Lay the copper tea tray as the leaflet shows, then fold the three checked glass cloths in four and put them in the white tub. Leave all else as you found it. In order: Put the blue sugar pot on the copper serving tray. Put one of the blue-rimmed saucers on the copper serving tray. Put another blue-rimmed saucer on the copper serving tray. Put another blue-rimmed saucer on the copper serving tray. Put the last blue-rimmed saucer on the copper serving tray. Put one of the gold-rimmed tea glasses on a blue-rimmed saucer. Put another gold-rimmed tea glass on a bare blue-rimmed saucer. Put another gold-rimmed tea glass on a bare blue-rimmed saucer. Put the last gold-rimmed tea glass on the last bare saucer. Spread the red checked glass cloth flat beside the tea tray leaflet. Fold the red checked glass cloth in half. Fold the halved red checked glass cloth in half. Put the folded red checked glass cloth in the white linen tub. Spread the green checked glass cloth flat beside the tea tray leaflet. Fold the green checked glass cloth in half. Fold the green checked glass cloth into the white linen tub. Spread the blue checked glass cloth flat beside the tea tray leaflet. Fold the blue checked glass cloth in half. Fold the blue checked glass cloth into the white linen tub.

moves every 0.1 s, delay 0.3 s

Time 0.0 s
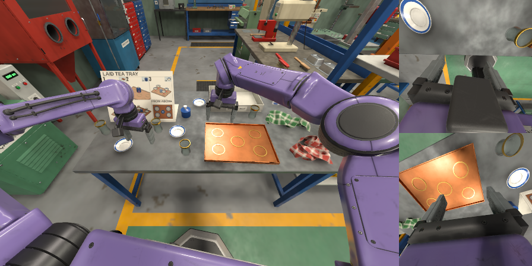C548 R522603360500600500401500516094e566543289 L438612337500600500599500484094e381549276 E510548

hold
B504500496
B515500486
B530499472
R503503504 L502501504 B545498458
L504502506 B555497448
B562497443
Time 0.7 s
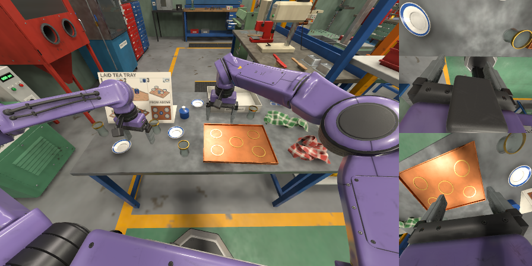C548 R522602361500600501401500516094e566544290 L438612338500600500599500484094e381549275 E510548

R502500500 B564497442
B561497444
B554497449
B543498460
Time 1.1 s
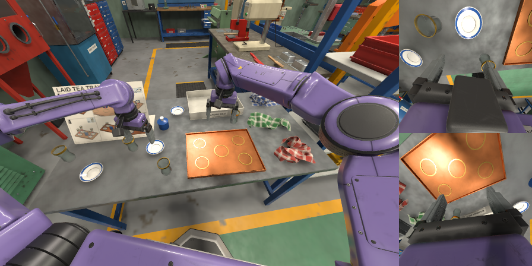C548 R522604360500600500401500516094e565543287 L438612337500600500599500484094e380549270 E510548

B530499474
L498499496 B514500488
R496497496
hold
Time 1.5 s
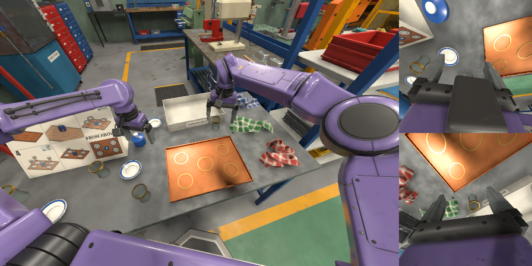C549 R522604360500600499401500516094e565543287 L438612337500600499599500484094e380549272 E510548

hold
hold
hold
hold
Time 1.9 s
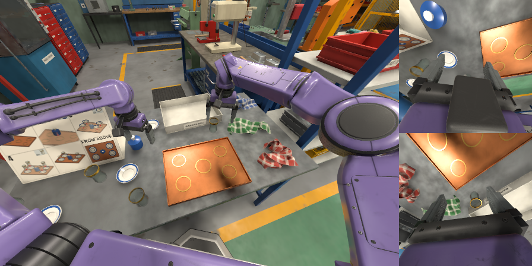C548 R522603361500600500401500516094e567544290 L438612338500600500599500484094e382549277 E510548

hold
hold
hold
hold
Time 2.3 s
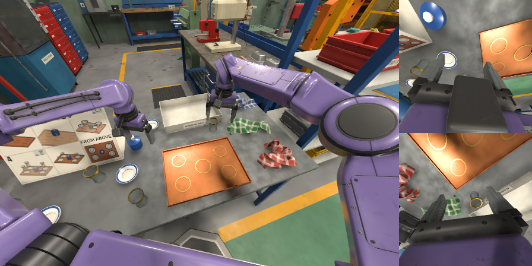C548 R522603360500600500401500516094e566543289 L438612337500600500599500484094e381549276 E510548

R503500497500501500500 L499501501500498500500
R507500492 L498502502501494501500
R514500485500503500500 L496503505502489502500
R521501479500504500500 L495505508503484503500
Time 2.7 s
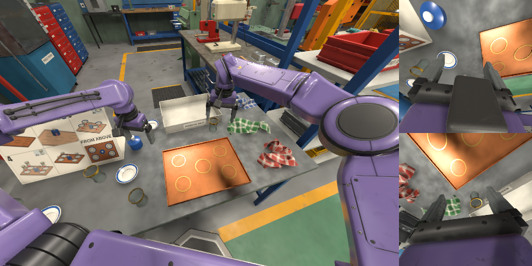C548 R522603360500600500401500516094e566543289 L438612337500600500599500484094e381549276 E510548

R527501473500506500500 L493506510504480504500
R530502470500506500500 L492507511505477504500
R531501467500506500500 L491507512505475504500
R531501467500506500500 L490508512505475504500e506494504
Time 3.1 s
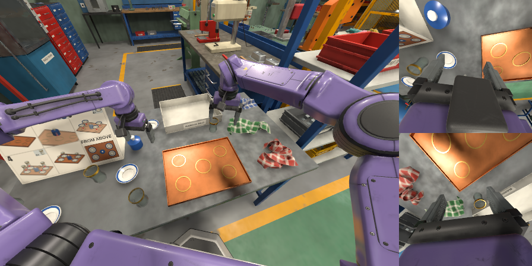C548 R526603356500600500402500519094e571541288 L437613339498600501600502495094e382548276 E510548

R532501466499507500500 L490508512505475504500e507493505
R532501467499507500500 L490509512505475504500e507493505
R532502466499507500500 L490508512505475504500e509491506
R532502467499507500500 L491507512505474504500e511490507
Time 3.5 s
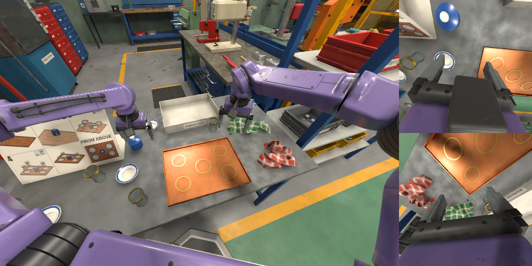C548 R534604348500600501403500524094e584537282 L434615342494600505598505517094e384546277 E510548

R532502466500507500500 L491507511505474504500e512490508
R532502466499507500500 L491508511505475505500e513489508
R532501466500507500500 L490508511505475505500e514489509
R532501467499507500500 L490508511505475505500e515490510
